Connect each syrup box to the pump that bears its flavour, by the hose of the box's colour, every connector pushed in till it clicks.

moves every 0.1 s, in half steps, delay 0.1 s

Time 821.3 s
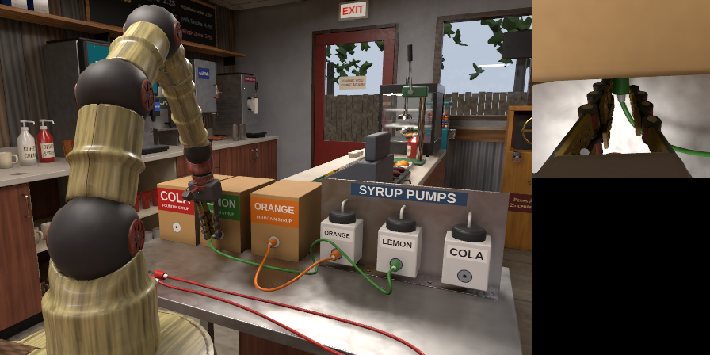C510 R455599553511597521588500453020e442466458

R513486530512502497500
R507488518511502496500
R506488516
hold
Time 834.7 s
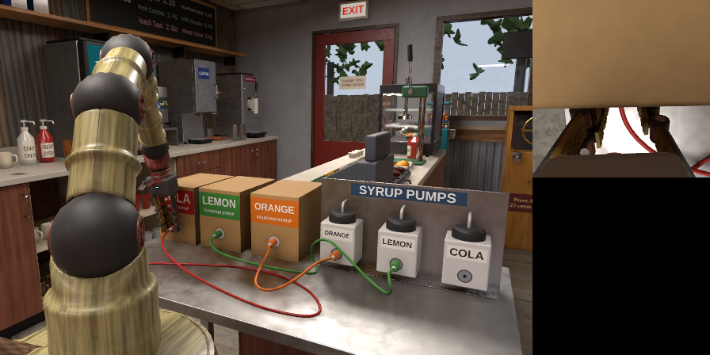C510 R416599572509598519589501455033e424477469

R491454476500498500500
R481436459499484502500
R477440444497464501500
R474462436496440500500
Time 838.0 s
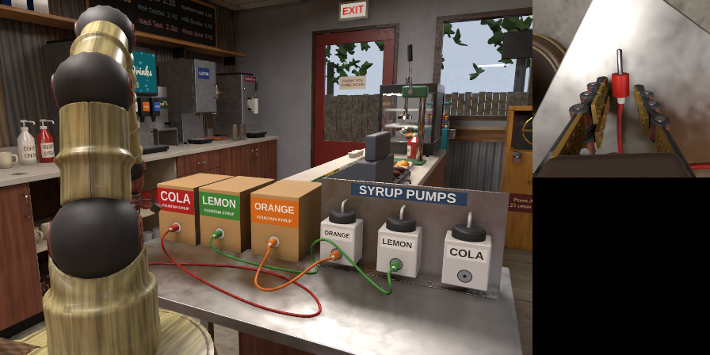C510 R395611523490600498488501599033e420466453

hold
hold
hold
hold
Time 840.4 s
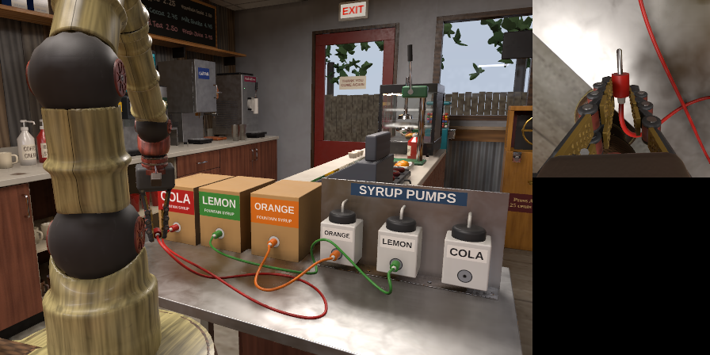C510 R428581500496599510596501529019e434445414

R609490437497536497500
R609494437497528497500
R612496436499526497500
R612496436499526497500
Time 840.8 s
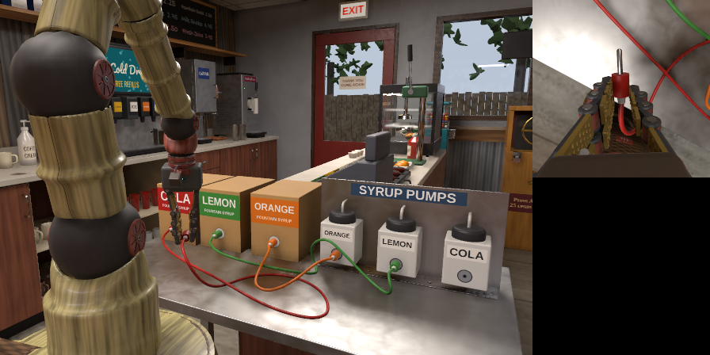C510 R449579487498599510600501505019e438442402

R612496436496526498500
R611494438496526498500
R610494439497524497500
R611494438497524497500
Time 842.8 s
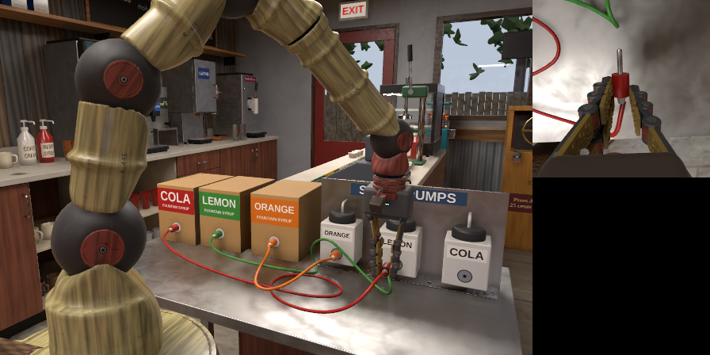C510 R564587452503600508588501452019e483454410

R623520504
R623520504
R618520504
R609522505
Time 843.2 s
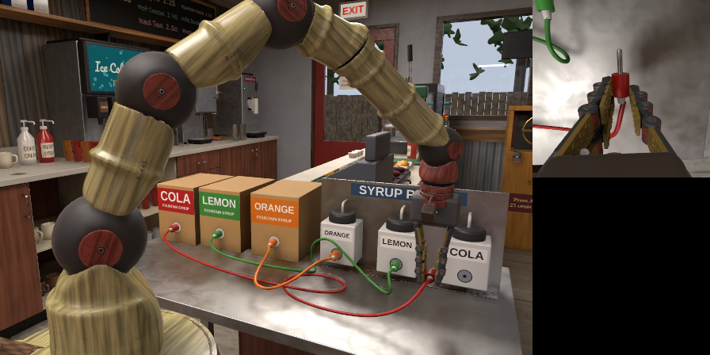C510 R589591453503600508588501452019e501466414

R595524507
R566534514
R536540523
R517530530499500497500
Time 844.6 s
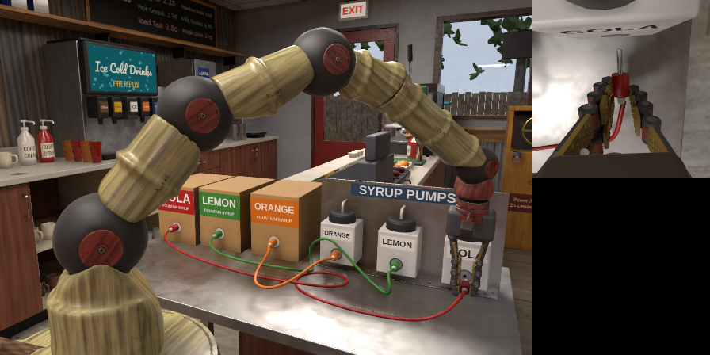C510 R609601460504600507588500452019e519484420

hold
hold
R501494503500498500500
R503492508498498499500
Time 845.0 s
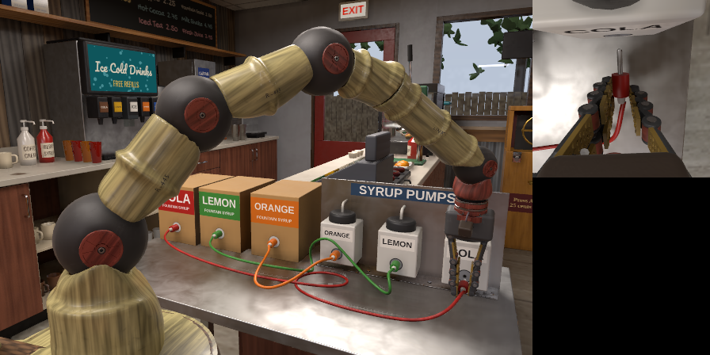C510 R608601460504600507588500452019e518483420

R503490512498498499500
R501492512498498499500
R503492512
R506494511
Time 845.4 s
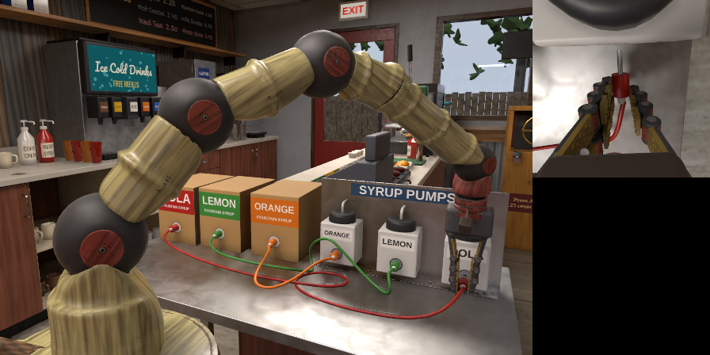C510 R609600462503600506588500453019e519484421

R507496514
R507496514
R511492525501500498500
R515492531503500497500
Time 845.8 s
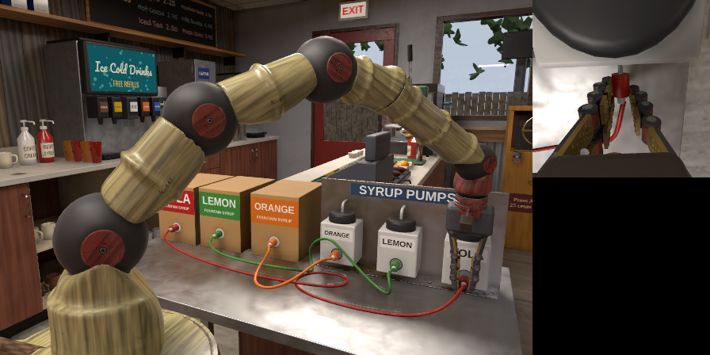C510 R611600465503600506589500453019e520486423

R523490543505500494500
R526486549506502492500
R526486549506502492500
hold
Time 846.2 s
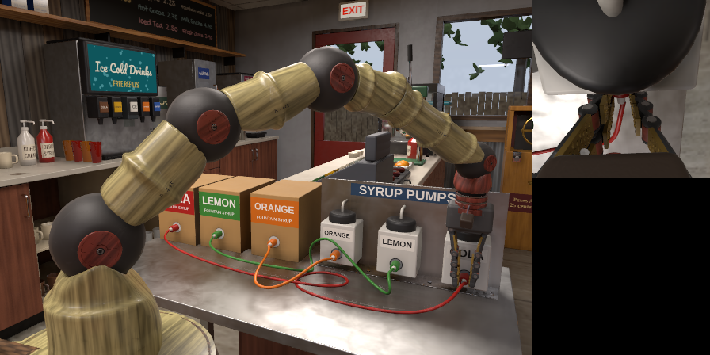C510 R613600469503600506588500453020e522491426

R513488521504502495500
R507492510504502495500
R505492509
hold
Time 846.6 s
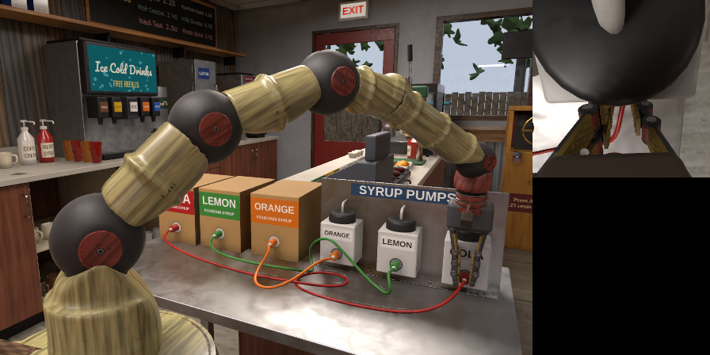C510 R613600470503600506589500454019e523492427

hold
R501492507503500499500
R499492502500500500513
hold
R497494501
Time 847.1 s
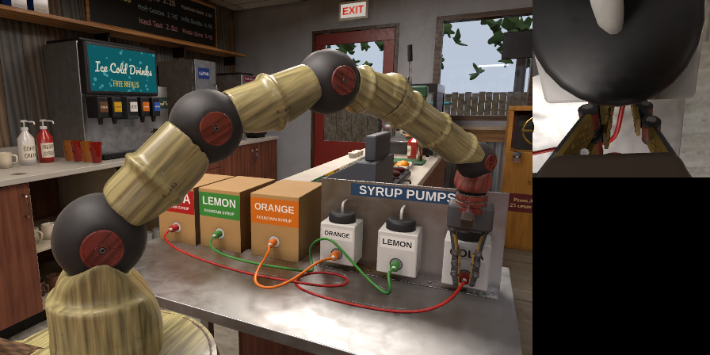C510 R613600470502600505589500454019e523491426

hold
hold
hold
hold
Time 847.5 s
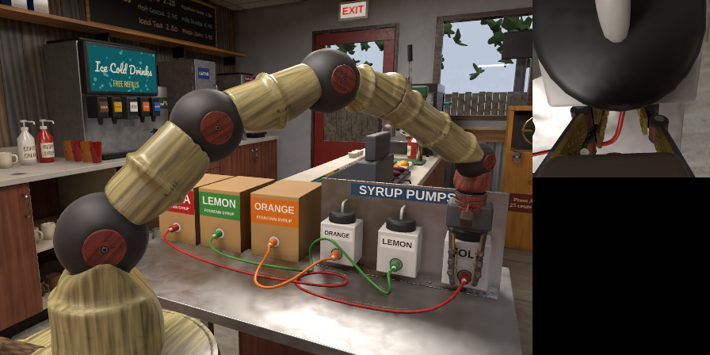C510 R613600471503600505589500454033e522491426

hold
hold
R498496499
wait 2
R492474488500500500517
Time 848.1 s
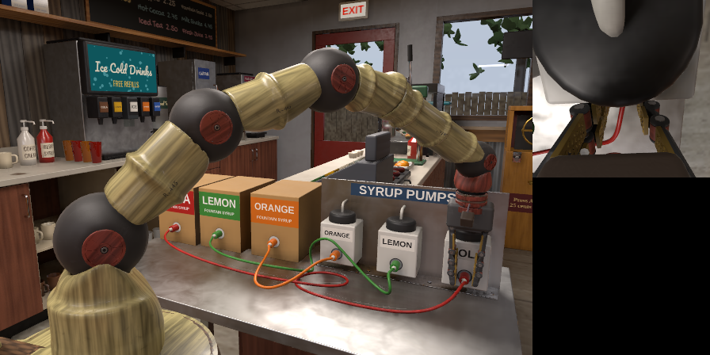C510 R613600470503600506589500454033e522490426

R486450478
R482422468
R479408464
R481396465
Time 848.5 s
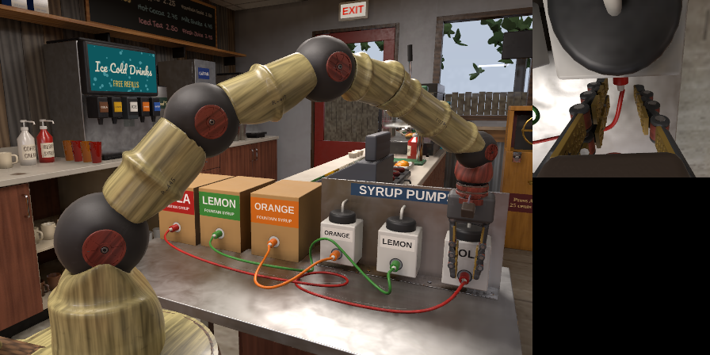C510 R612592467503600506589500454035e519484423

R482390468
R483396469
R484402471
R486418476
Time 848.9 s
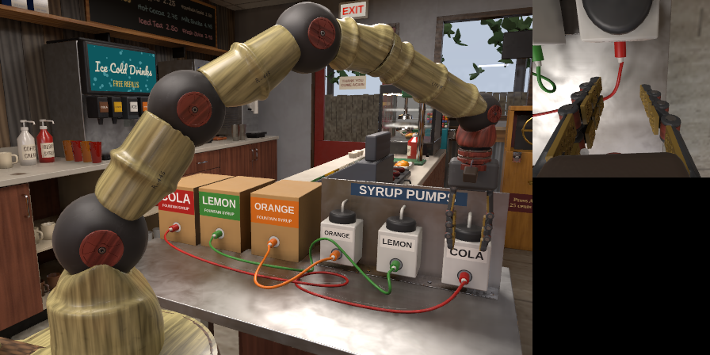C510 R608572460504600506589500454050e512473418

R488434482
R490456487
R493470490
R496484494
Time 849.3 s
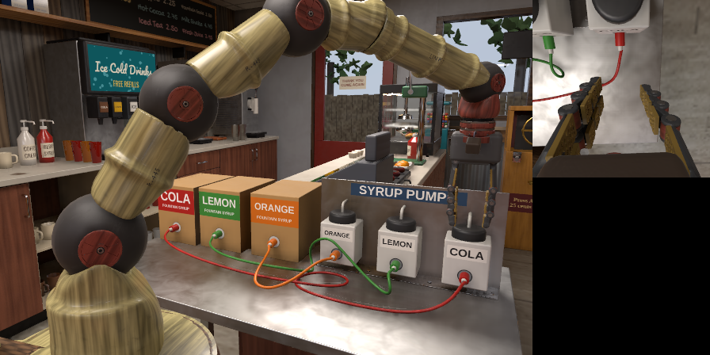C510 R606559456503600506589500454050e508468415

R497492497
hold
hold
hold
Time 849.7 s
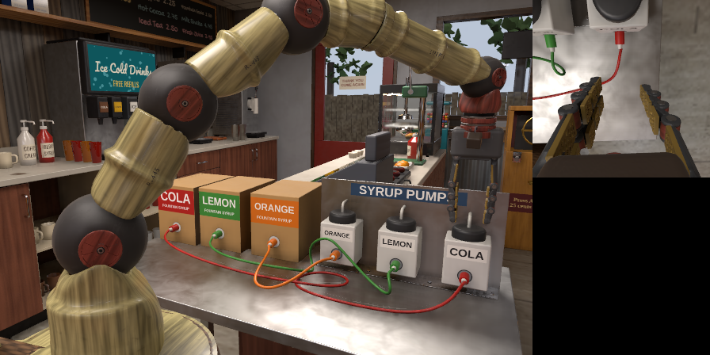C510 R606557456503600505589500454050e507467415

hold
hold
hold
hold
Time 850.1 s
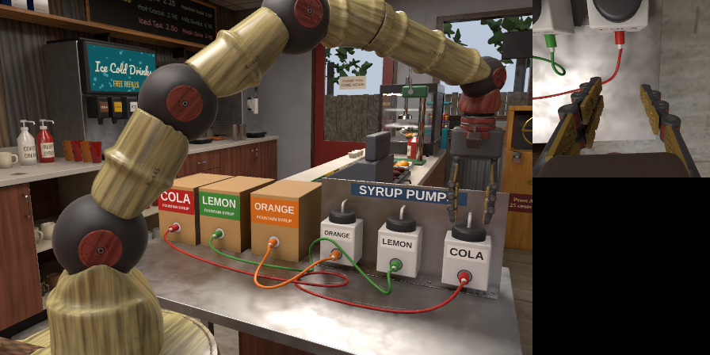C510 R606557456503600505589500454050e507467415

hold
hold
hold
hold
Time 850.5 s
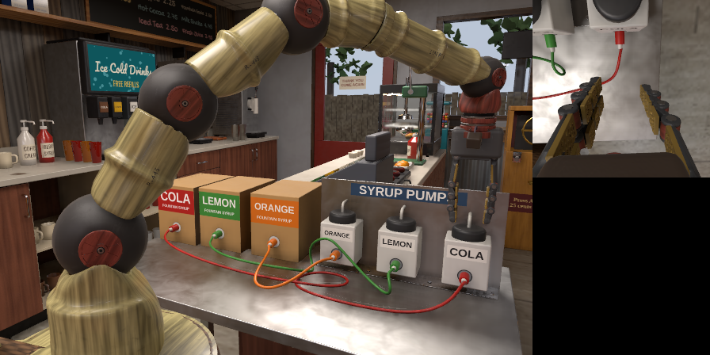C510 R606557456503600505589500454050e507467415

done
